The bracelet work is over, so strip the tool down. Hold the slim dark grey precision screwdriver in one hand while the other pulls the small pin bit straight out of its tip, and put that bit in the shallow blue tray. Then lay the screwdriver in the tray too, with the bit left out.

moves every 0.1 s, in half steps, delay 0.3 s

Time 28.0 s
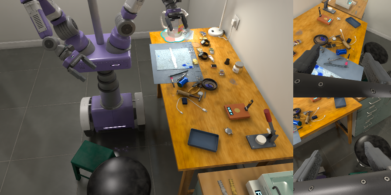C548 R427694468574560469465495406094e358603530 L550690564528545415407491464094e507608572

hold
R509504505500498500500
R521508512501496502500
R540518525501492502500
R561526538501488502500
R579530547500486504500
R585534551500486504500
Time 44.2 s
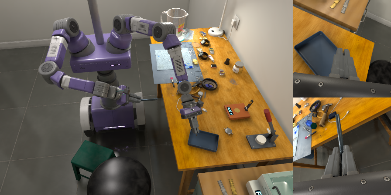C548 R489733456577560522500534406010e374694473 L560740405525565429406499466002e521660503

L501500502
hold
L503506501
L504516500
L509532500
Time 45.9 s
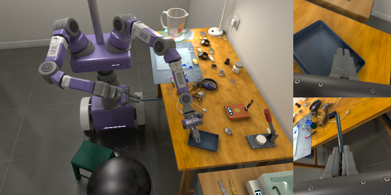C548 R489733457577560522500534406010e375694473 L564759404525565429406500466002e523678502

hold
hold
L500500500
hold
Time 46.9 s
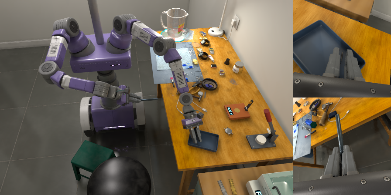C548 R489733457576561522503531405010e375694473 L564756404525565428406500466015e523675502

R507498506475474498500 L462456546501524488504
R508496507475474498500 L456456558500530487500
R507498506475476498500 L452456564500534485509
R506498504475476498500 L452454568498536486500
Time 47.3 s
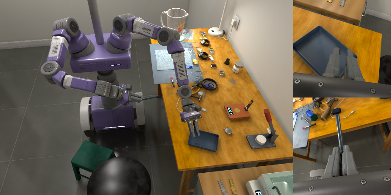C548 R490732458573564525520515403010e378694473 L558747411521564426403506477015e531665513

R506498504475474498500 L455452569498534486505
R506498504478476499500 L456452571500534485500
R504498505479478498500 L455450574500534485503
R503498503484484499500 L455450574500534485500
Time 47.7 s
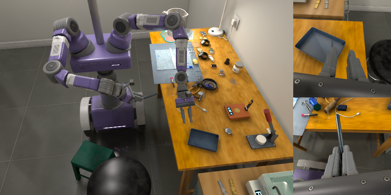C548 R492732459569568526538497408010e382692472 L549736425509561421401517501029e540656532

R503498501488490499500 L455452574500536485500
L454456572500536487500
L453460570500534487500
R500500500500500500500 L451466566500534485500
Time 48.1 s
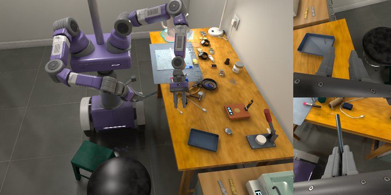C548 R493732459566571526550486414010e384691472 L539725441497560420408529526032e541646549

L447474562500534485500
L443484557500534485500
L437494551500534485500
L432504544500534485500
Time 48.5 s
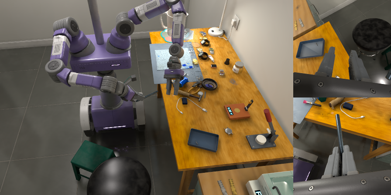C548 R493732459566571526550485415010e384691472 L528718456484561423421539547032e538639563

L430514539500534487500
L429524533500532487500
L431528527500528487500
L445524519499522489500
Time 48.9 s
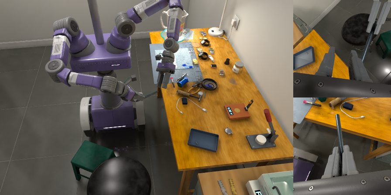C548 R493732459566571526550485415010e384691472 L514718466472564428441547565032e537637569

L465516510499516494500
L485510505501508497500
L495504503
hold
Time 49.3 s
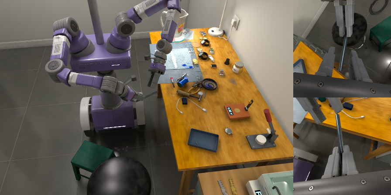C548 R493732459566571526550485415010e384691472 L503723471466566433456552573032e537638567

hold
L500506496
L499512487
L495522480
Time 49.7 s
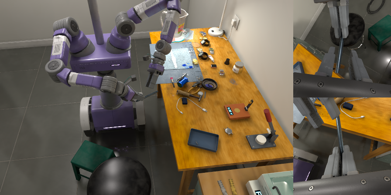C548 R493732459566571526550485415010e384691472 L502723471465566434457552574032e537637566

L495528476
L495526476
L497522479
L499516487
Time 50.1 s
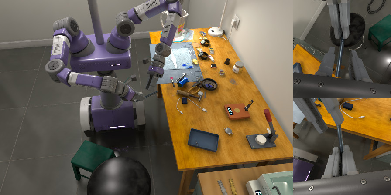C548 R493732459566571526550485415010e384691472 L501728467465566434457552574032e539641561

L497510493
hold
hold
hold
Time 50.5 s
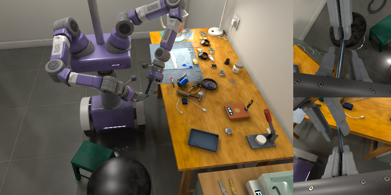C548 R493732459566571526550485415010e384691472 L500732464465566434457552574032e541644556

L500500500500500500468
hold
hold
hold
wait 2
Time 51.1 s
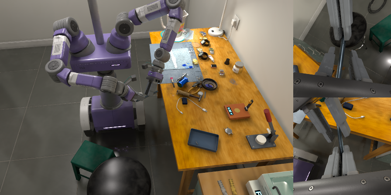C548 R493732459566571526550485415010e384691472 L500732464465566434457552574027e541644556

hold
hold
R500500500500500500522
hold
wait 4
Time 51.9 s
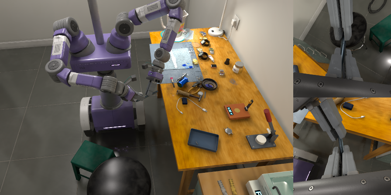C548 R493732459565571526550485415010e384691472 L500732464465566433457552574010e541644556

hold
hold
R498494501
R495486498
R488474497 L505500497501498502500
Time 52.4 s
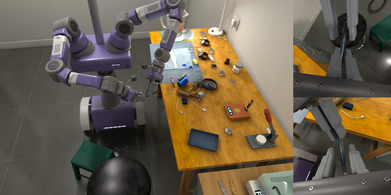C548 R493732459565571526550485415032e384691472 L500732464465566434457552574010e541644556

R481460498 L512498492499494503500
R479452497500498500524 L523498483500484504500
R476448496 L533496472502476508500
R480454496500500500540 L541496466501472511500
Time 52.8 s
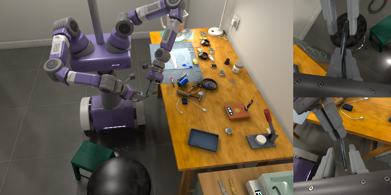C548 R490726459566571526550485415032e382688472 L501731463466566433455551573010e541644556

R485468496500500500540 L547496463501468511500
R493482499500500500540 L549496462501466513500
R497494499500500500540 L550496460501466513500
R500500500500500500528 L549498462501466513500
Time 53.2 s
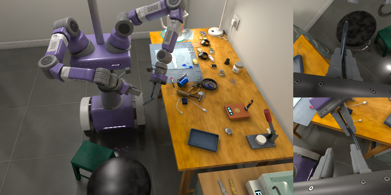C548 R486717458565571526550485415051e378683471 L510731456475564427438547563010e541645553

L549498462501466511500
L550500464501466511500
R500500500 L549500462501466511500
L550502464501466513500
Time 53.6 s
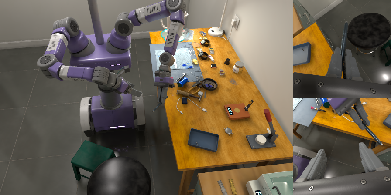C548 R486716458566571526550485415083e378682471 L520730447489563424420540545010e540645548

L550502464501466513500
L550504464501466511500
L548506465501466511500
L548506465501466511500
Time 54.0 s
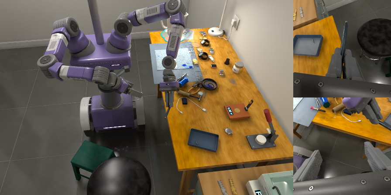C548 R486716458565571526550485415094e378682471 L531731439502564423408531523010e539646541

L548508465501466513500
L548508465501466513500
L549510467501466511500
L549512467501466511500
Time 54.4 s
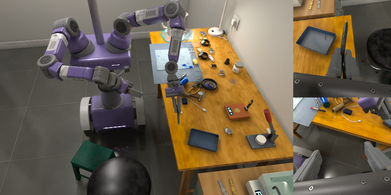C548 R486716458565571526550485415094e378682471 L541732431516565426403522499010e536647533

L549514467501466513500
L548514465503466512500
L546514466503466512500
L547514468501466511500
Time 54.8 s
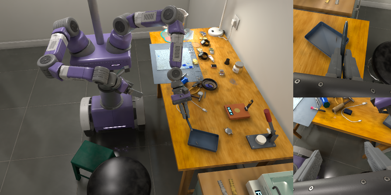C548 R486716458565571526550485415094e378682471 L552735423528568432404513474010e532649522

L548516469501466511500
L547516468501466511500
L542514467501468511500
L535514475500474509500
